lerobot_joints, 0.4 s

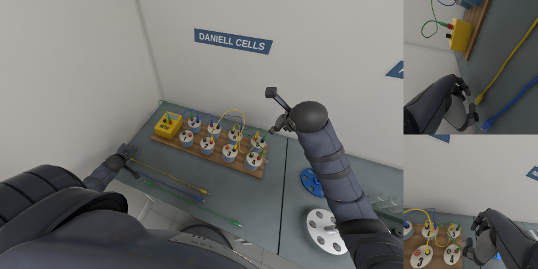R joints 40 20 -39 115 13 -106 72, 548 -100 317, 11 23 -97, 90 -43 0, 9, tips 18 30 107, 18 64 108, 6 44 74, -10 40 66, -21 39 60. L joints -30 32 13 98 0 -34 2, 347 537 27, 3 54 -84, -100 5 0, 9, tips 18 -29 107, 18 -64 108, 7 -43 74, -10 -40 66, -21 -39 59. Torso joints 900. Base. Camera 119 26 753, 56 21 -80, 35 -94 0
{"right_j1.pos": 40.4, "right_j2.pos": 19.7, "right_j3.pos": -39.1, "right_j4.pos": 115.5, "right_j5.pos": 13.2, "right_j6.pos": -105.8, "right_j7.pos": 72.4, "right_grip.pos": 9, "right_thumb_x.pos": 17.6, "right_thumb_y.pos": 29.9, "right_thumb_z.pos": 106.7, "right_index_x.pos": 17.6, "right_index_y.pos": 64.0, "right_index_z.pos": 108.0, "right_middle_x.pos": 6.5, "right_middle_y.pos": 43.5, "right_middle_z.pos": 74.0, "right_ring_x.pos": -10.0, "right_ring_y.pos": 40.1, "right_ring_z.pos": 66.2, "right_little_x.pos": -21.2, "right_little_y.pos": 39.3, "right_little_z.pos": 59.7, "left_j1.pos": -30.0, "left_j2.pos": 32.0, "left_j3.pos": 12.8, "left_j4.pos": 98.1, "left_j5.pos": -0.3, "left_j6.pos": -34.4, "left_j7.pos": 2.3, "left_grip.pos": 10, "left_thumb_x.pos": 17.6, "left_thumb_y.pos": -29.4, "left_thumb_z.pos": 106.6, "left_index_x.pos": 17.7, "left_index_y.pos": -64.2, "left_index_z.pos": 107.8, "left_middle_x.pos": 6.6, "left_middle_y.pos": -43.4, "left_middle_z.pos": 73.8, "left_ring_x.pos": -9.7, "left_ring_y.pos": -40.4, "left_ring_z.pos": 66.2, "left_little_x.pos": -21.1, "left_little_y.pos": -39.1, "left_little_z.pos": 59.5, "t1.pos": 899.8, "forward.pos": 0.0, "left.pos": 0.0, "turn_left.pos": 0.0}

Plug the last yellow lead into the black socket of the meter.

{"right_j1.pos": 40.4, "right_j2.pos": 19.7, "right_j3.pos": -39.1, "right_j4.pos": 115.5, "right_j5.pos": 13.2, "right_j6.pos": -105.8, "right_j7.pos": 72.4, "right_grip.pos": 9, "right_thumb_x.pos": 18.2, "right_thumb_y.pos": 30.6, "right_thumb_z.pos": 106.5, "right_index_x.pos": 17.5, "right_index_y.pos": 63.7, "right_index_z.pos": 108.0, "right_middle_x.pos": 6.5, "right_middle_y.pos": 43.6, "right_middle_z.pos": 74.2, "right_ring_x.pos": -10.1, "right_ring_y.pos": 40.0, "right_ring_z.pos": 66.0, "right_little_x.pos": -20.9, "right_little_y.pos": 39.3, "right_little_z.pos": 59.7, "left_j1.pos": -27.9, "left_j2.pos": 30.4, "left_j3.pos": 11.4, "left_j4.pos": 93.3, "left_j5.pos": -2.2, "left_j6.pos": -30.7, "left_j7.pos": 2.0, "left_grip.pos": 10, "left_thumb_x.pos": 17.6, "left_thumb_y.pos": -30.0, "left_thumb_z.pos": 107.1, "left_index_x.pos": 17.8, "left_index_y.pos": -63.7, "left_index_z.pos": 108.0, "left_middle_x.pos": 6.6, "left_middle_y.pos": -44.1, "left_middle_z.pos": 73.4, "left_ring_x.pos": -9.8, "left_ring_y.pos": -40.6, "left_ring_z.pos": 65.7, "left_little_x.pos": -20.8, "left_little_y.pos": -39.0, "left_little_z.pos": 59.5, "t1.pos": 899.8, "forward.pos": 0.1, "left.pos": 0.0, "turn_left.pos": 0.0}
